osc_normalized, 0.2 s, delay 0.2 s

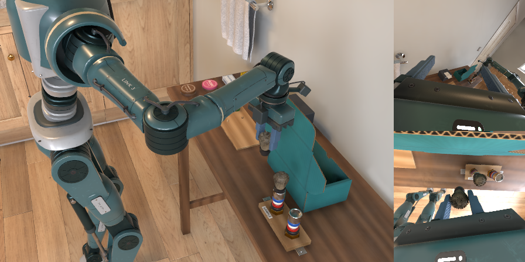R 422 -440 217, -1 2 -100, 23 -97 -2, 39. L 388 209 520, 65 -76 -7, -73 -64 23, 110. Base. Camera -71 -1198 962, 29 72 -63, 93 -38 -1

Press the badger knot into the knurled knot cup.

[0.015, -0.265, -0.095, 0.000, 0.000, 0.000, 0.48, 0.000, 0.000, 0.000, 0.000, 0.000, 0.000, -1.00, 0.000, 0.000, 0.000]
